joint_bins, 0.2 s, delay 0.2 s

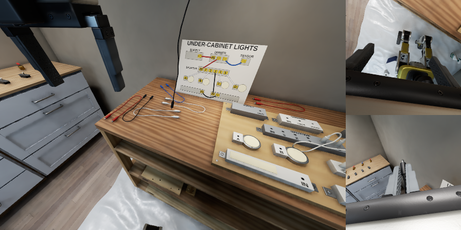R joints 120 12 -74 51 -80 41 2, 620 41 569, 70 71 -11, 71 -70 -1, 11. L joints -13 136 53 116 -36 94 -125, 285 188 314, 0 0 -100, 0 -100 0, 110. Torso joints 397. Base. Head 8 41. Camera 123 13 398, 75 11 -66, 15 -99 0

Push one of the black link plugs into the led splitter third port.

128 128 128 128 128 128 128 1 128 128 128 128 128 128 128 255 128 128 128 128 128 128
